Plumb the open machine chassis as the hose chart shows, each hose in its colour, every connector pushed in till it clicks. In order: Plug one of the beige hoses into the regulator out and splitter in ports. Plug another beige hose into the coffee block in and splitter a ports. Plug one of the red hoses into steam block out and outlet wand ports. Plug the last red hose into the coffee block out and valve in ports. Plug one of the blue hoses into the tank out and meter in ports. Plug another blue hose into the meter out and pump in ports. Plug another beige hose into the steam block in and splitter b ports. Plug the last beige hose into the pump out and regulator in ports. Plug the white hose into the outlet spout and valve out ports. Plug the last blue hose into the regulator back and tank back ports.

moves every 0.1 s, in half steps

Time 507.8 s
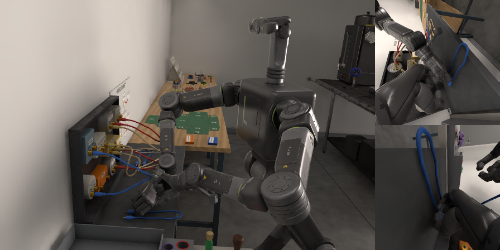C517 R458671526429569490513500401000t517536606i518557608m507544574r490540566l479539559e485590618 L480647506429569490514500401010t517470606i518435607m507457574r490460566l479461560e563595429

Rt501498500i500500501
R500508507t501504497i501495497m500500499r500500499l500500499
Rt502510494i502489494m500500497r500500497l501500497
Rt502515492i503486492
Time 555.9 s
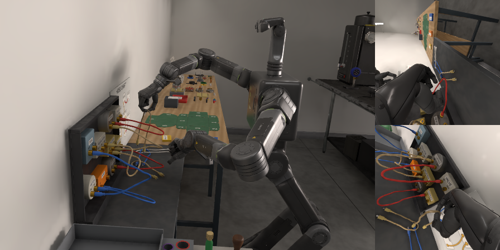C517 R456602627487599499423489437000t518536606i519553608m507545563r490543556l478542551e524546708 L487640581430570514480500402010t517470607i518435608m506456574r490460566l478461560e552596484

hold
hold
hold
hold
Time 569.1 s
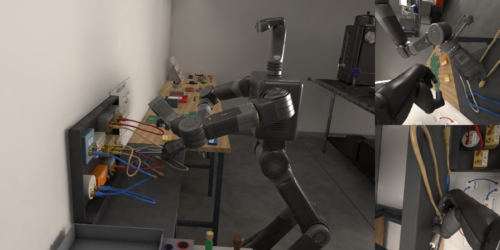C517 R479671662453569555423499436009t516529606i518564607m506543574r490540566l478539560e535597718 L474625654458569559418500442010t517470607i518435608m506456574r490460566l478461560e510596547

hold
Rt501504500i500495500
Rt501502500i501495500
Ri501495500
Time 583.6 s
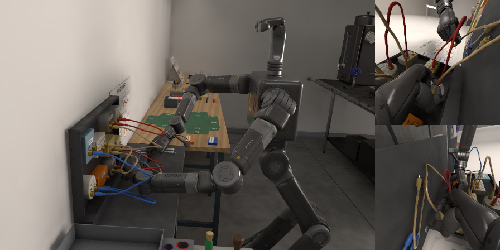C517 R459656617428569501498500400000t517538606i519556608m506545562r490543556l478542551e518580702 L438653575431554548498565424000t519462606i519444608m506455563r490457556l478458551e541625516

L482492491
L482492491
hold
hold
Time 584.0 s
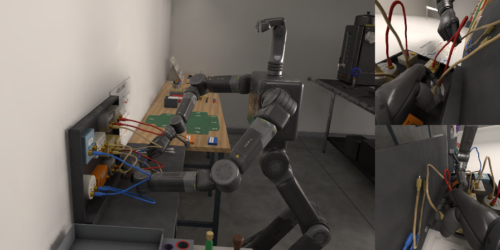C517 R459655617428569501498500400000t517538606i519556608m506545562r490543556l478542551e518580702 L437652575432555549497564424000t519462605i519444608m506455563r490457556l478458551e539625516

L484494488500498497500t502480487i505520486
L481494486499500494500t502479487
L475492484
L468492483
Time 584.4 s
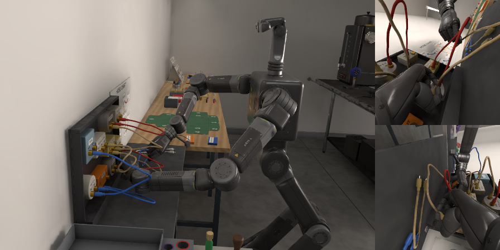C517 R460655617428569501498499400000t517538606i519556608m506545562r490543556l478542551e518580702 L437652575434557550498565424000t519462605i519444607m506455563r490457556l478458551e538623516

L460494480
L455494479
L458492479
L496502499500500500500
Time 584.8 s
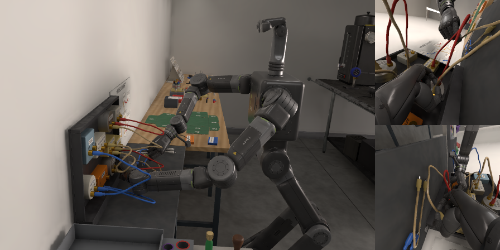C517 R460655618427569501498499400000t517538606i519556608m506545562r490543556l478542551e518580702 L435653574435557551496564423000t519461604i519444606m506455563r490457556l478458551e535623519

hold
hold
hold
hold
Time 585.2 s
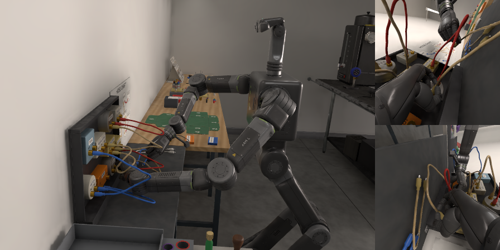C517 R459656617428569501498500400000t517538606i519556608m506545562r490543556l478542551e518580702 L436654575436557551496565424000t519461604i519444607m506455563r490457556l478458551e536623518

Li504520487
Lt501485492i503515491m500500502r500500501l500501501
Lt500498498i501503497m500501506r500501504l501503503
Lt499509503i499491501m500503509r500501506l501502507
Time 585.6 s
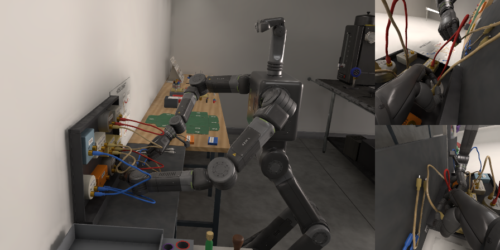C517 R459656617428569501498500400000t517538606i519556608m506545562r490543556l478542551e518580702 L436653575435557551496564424000t519461605i519444607m506456565r490458557l478459552e536623518

Lt499512502i498489501m500501508r500502508l501501507
Lt499513502i498489501m500500506l500500505
Lt499506500i499495500l500500502
Lt500501500i500499500r500500502l500500501
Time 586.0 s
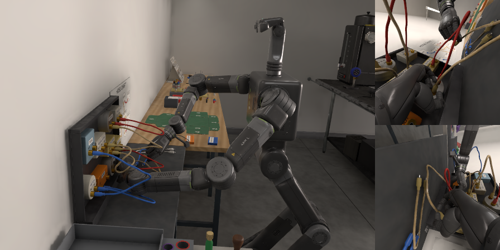C517 R459656617428569502498500400000t517538606i519556608m506545562r490543556l478542551e518580702 L434654574435557551497564424015t518474606i517432607m506457574r490460565l478461559e536623518

R503496502 L504496498t500499500i500501500
R502492511 L508484489t500499500
R501488526 L516470475i500501500
R502480541497500500500 L524464448496502499500
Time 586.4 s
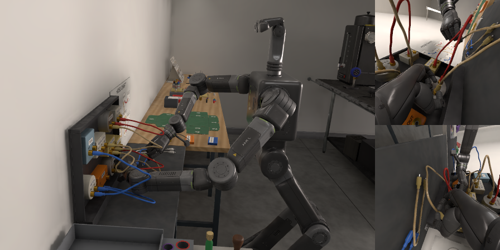C517 R459655619428569502498500400000t517538606i519556608m506545562r490543556l478542551e519579704 L436651572435557551497564424013t518473606i517433607m506457575r490459566l478461559e538622515

R502472551493500500500 L532466424494504498500
R508456543490500500500 L546472415491506498500e534470431
R518446523486500499500 L564480420488508499500e546470427
R527448487482500501500i502492495 L585488436488510499500e563472425
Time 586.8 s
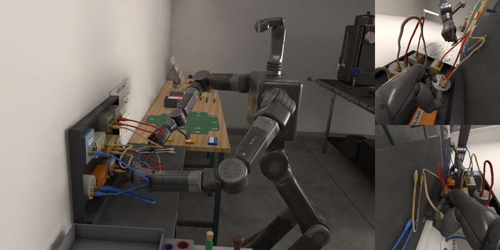C517 R460647627428569497497493400000t517538606i519556608m506545562r490543556l478542551e525576714 L444646556438561549495559420013t518473606i517433607m506457575r490459566l478461559e546617501

R531460455480500500500i502492496 L599490457488510499500e575474429
R530470435477500501500 L604494477487510500500e573470435
R525476429477500501500 L601494488486512499500
R522482429476500502500 L595492496486512499500
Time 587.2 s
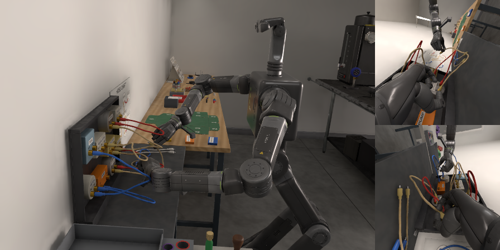C517 R466640615428568486497478403000t517538606i520556609m506545562r490543556l478542551e526583714 L465645549441566547489551415013t518473606i517433607m506457575r490459566l478461559e561611487

R521480428474500501500 L590486499486512499500
R520482430474500501500i500491495 L575486503486512502500
R514480428474500501500i500492495 L556488502489512504500
R500482430474498501500t502507496e499564457 L532492501495510504500
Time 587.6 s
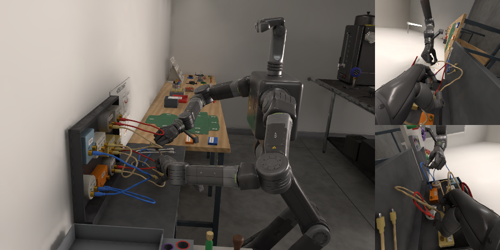C517 R469637600427564475497461408000t516538606i519555608m506545562r490543556l478542551e526597708 L480643549444570545482542411013t518473606i517433607m506457575r490459566l478461559e570602480

R482482434474498501500e499560452
R460488453476500502500t502508496e503556455 L500498503
R440492473476500502500e508554459
R428492489479500502500e510550460
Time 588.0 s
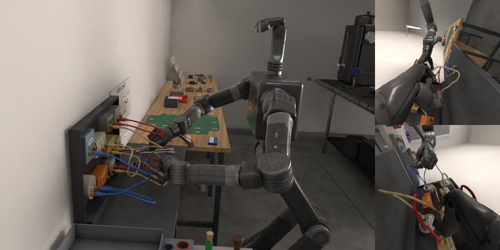C517 R462634588427558464498445416000t517538606i519555608m506545562r490543556l478542551e526608698 L482643549445570546480542411013t518473606i517433607m506457575r490459566l478461559e571602480

R426492492482500501500t502507497
R431488489484500501500t502509496i502491495
R439486482487500500500t502510495i502489494
R451484481
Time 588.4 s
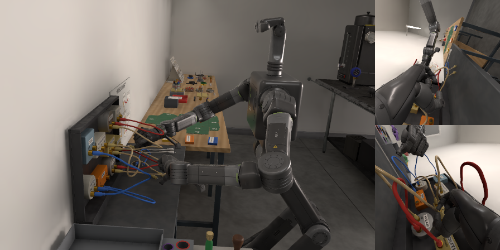C517 R449632586427554458498437422000t517538606i519555608m506545562r490543556l478542551e526614689 L482643549445570546480542411013t518473606i517433607m506457575r490459566l478461559e571602480

R466486482t502508496i501492495
R481488489t502507496i499493495
R495492496
hold
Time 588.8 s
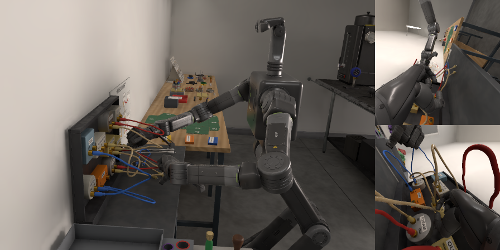C517 R442630582427553457498436423000t516537606i520555608m506545562r490543556l478542551e524613684 L482643549445570546480542412013t518473606i517433607m506457575r490459566l478461559e571602480

hold
hold
R502498501
hold
L502496501
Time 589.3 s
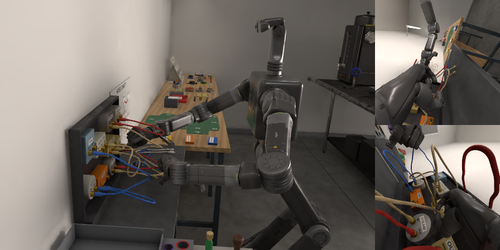C517 R442630582427553457498436423000t516537606i520555608m506545562r490543556l478542551e524613684 L482643549445570546480542412013t518473606i517433607m506457575r490459566l478461559e571602480

L497480498
L492456494e494476491
L486430492499502502500e488466489
L479412495499506502500
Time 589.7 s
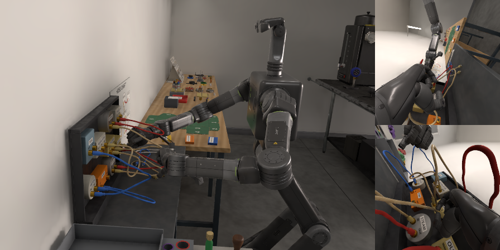C517 R442630582427553457498436423000t516537606i520555608m506545562r490543556l478542551e524613684 L479633548445570546479541412013t518473606i517433607m506457575r490459566l478461559e569598478

L467404501497510500500
L455406507497512500500
L440414513496512502500
L429426519498512503500
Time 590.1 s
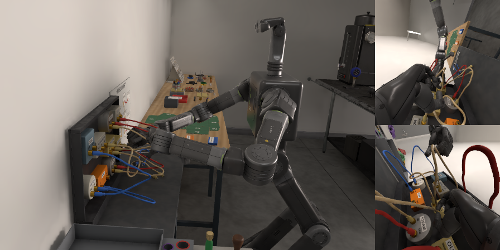C517 R442630582427553457498436423000t516537606i520555608m506545562r490543556l478542551e524613684 L469615549448570549471539413013t518473606i517433607m506457575r490459566l478461559e558597481

L418442524499512502500e399500552
L411454529499512502500
L409466532498510503500
L409476535498508503500
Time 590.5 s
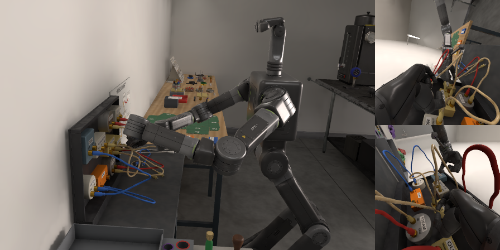C517 R442630582427553457498436423000t516537606i520555608m506545562r490543556l478542551e524613684 L450607555452570553463538415013t518473606i517433607m506457575r490459566l478461559e537596494

L420486530499506502500
L439492525
L466496515
hold
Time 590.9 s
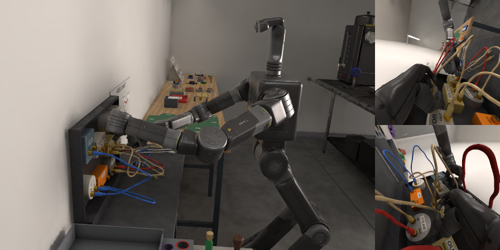C517 R442630583427553457498436423000t516537606i520555608m506545562r490543556l478542551e524613684 L439605559453570554461538416013t518473606i517433607m506457575r490459566l478461559e524593507

hold
L503498500
hold
hold
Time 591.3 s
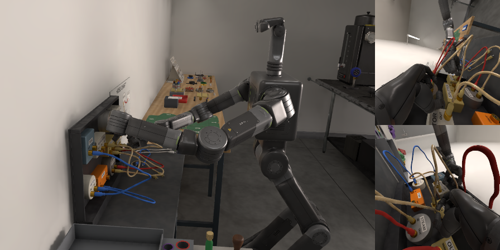C517 R442630582427553457498436423000t516537606i520555608m506545562r490543556l478542551e524613684 L439606559453570553462538416013t518473606i517433607m506457575r490459566l478461559e524593507

hold
hold
L505496504
hold
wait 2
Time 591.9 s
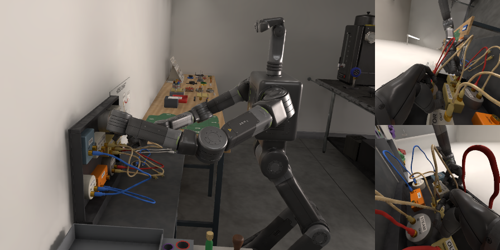C517 R442630582427553457498436423000t516537606i520555608m506545562r490543556l478542551e524613684 L439605559453570553461538416013t518473606i517433607m506457575r490459566l478461559e524593507

R499500502499496494500
R496502499500490487500
R493502500499488484500
R493502500499488484500
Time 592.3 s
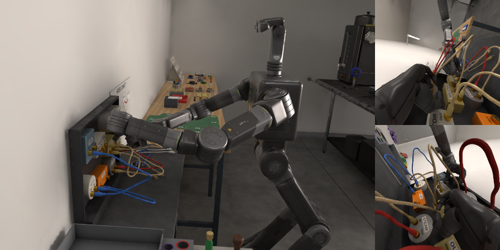C517 R441631582433558453498436423000t516537606i520555608m506545562r490543556l478542551e521609684 L439605559453570553462538416013t518473606i517433607m506457575r490459566l478461559e524593507

R492500501500492490500
R492498504
R495498504
hold
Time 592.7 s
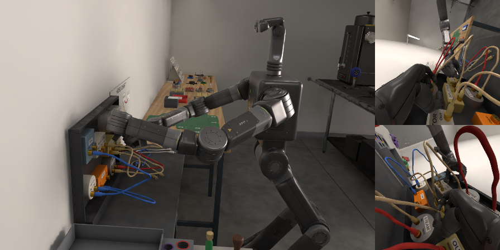C517 R439632582438561451498436423000t516537606i520555608m506545562r490543556l478542551e519605683 L439605559453570553462538416013t518473606i517433607m506457575r490459566l478461559e524593507

hold
hold
hold
R503496502
hold
hold
R503496502
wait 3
R502500501
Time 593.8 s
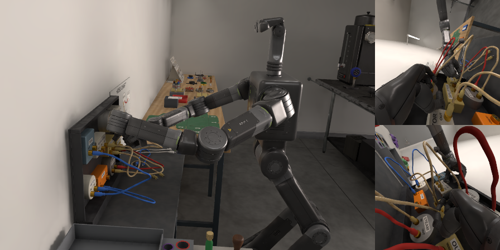C517 R439632582438561451498436423000t516537606i520555608m506545562r490543556l478542551e519605683 L439605559453570553462538416013t518473606i517433607m506457575r490459566l478461559e524593507

R500500500499498502500
R497500500
R494498501
R496494502
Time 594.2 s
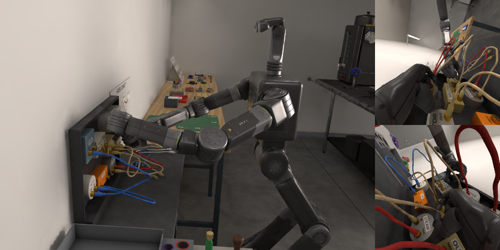C517 R438632582438560450499436424000t516537606i520555608m506545562r490543556l478542551e519606682 L439605559453570553462538416013t518473606i517433607m506457575r490459566l478461559e524593507

R497492500
R498492503
R498488506
R497484508t502509496i501491495
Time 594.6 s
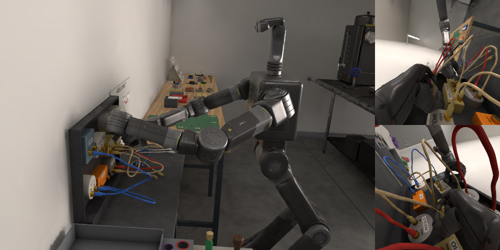C517 R438631582438560450499435424000t518537606i519555608m506545562r490543556l478542551e518605682 L439605559453570553462538416013t518473606i517433607m506457575r490459566l478461559e524593507

R498482506t501511495i501490494
R498486506t501513494i502488493
Rt502514493i503487492
Rt502516491i503486490
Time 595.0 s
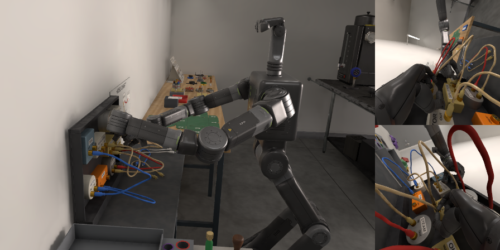C517 R438629582438560450499435424000t518537606i519555608m506545562r490543556l478542551e518604682 L439605559453570553462538416013t518473606i517433607m506457575r490459566l478461559e524593507

R496494505i504485490
Ri503485490
hold
hold
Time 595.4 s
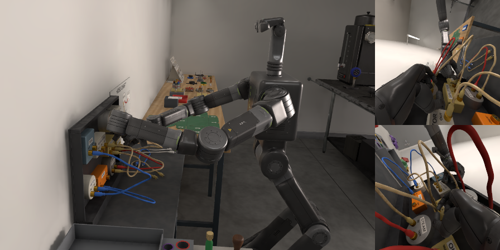C517 R438629582438560450499435424000t519537606i519555608m506545562r490543556l478542551e518604682 L439605559453570553462538416013t518473606i517433607m506457575r490459566l478461559e524593507

R495494506502504501500t502518489i504483488
R491492508t502521486i504480485
R480490513t502522486
R470492517
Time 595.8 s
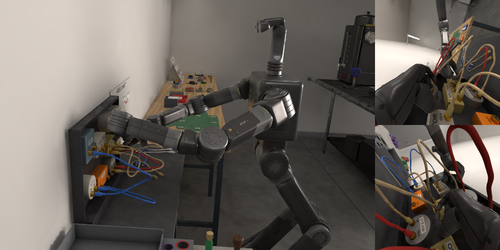C517 R438629582438561450499436423000t519538606i519555608m506545562r490543556l478542551e517603682 L439605559452570553462538416013t518473606i517433607m506457575r490459566l478461559e524593507

R460494520
R455496524
R455496527
R459498525 L495502504498500499500
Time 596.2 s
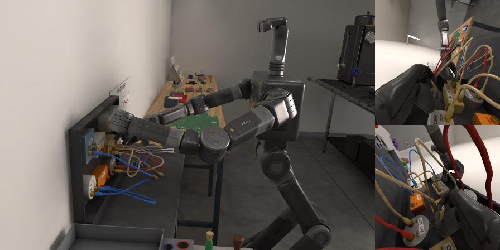C517 R437628581439560449500436423000t520538604i519555607m506545562r490543556l478542551e517602680 L440605558452570553461538416013t518473606i517433607m506457575r490459566l478461559e524593507

R476502519
R489502514
R492502511
hold
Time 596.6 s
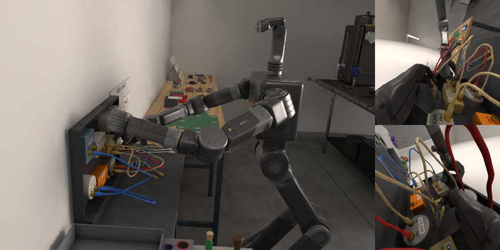C517 R437628581438560450499436423000t520539605i519555607m506545562r490543556l478542551e517603681 L439605559453570553462538416013t518473606i517433607m506457575r490459566l478461559e523593507

hold
hold
R493502512500504500500
R496504515500506500500
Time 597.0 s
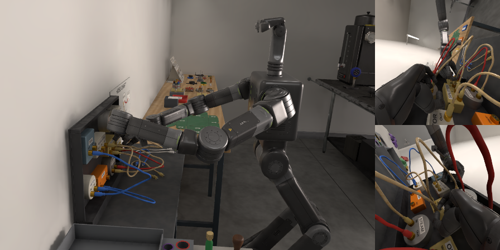C517 R437629582437560451498436423000t519539605i519555608m506545562r490543556l478542551e517603682 L439605559453570553462538416013t518473606i517433607m506457575r490459566l478461559e524593507

R488502516
R480500517
R477498518
hold
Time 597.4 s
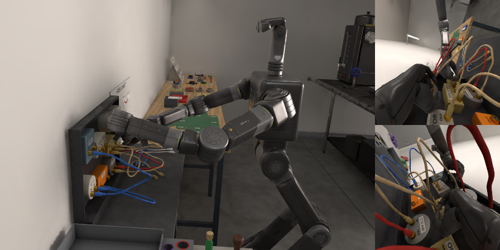C517 R437629582437560451498436423000t519539605i519555608m506545562r490543556l478542551e517604682 L440605559453570553462538416013t518473606i517433607m506457575r490459566l478461559e524593507

hold
hold
hold
hold
R472500521
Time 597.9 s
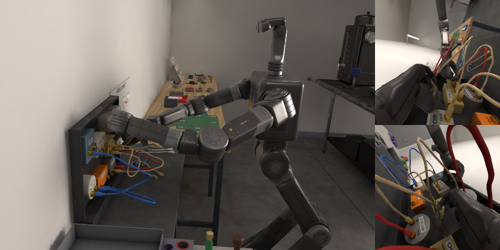C517 R437629582437560451498436424000t519539605i519555608m506545562r490543556l478542551e518603682 L440605559453570553462538416013t518473606i517433607m506457575r490459566l478461559e524593507

R465500524
R457500528
R460500527
R460498527
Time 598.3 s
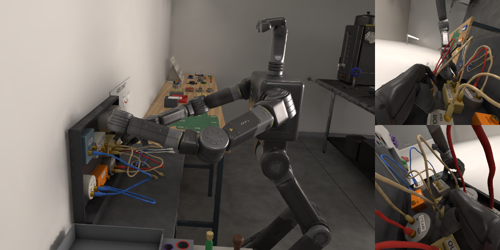C517 R436630582438560450499436423000t519539604i519555607m506545562r490543556l478542551e517604680 L440605558452570553462538416013t518473606i517433607m506457575r490459566l478461559e524593507

R464496525
R480492517
R494490508
R495490506
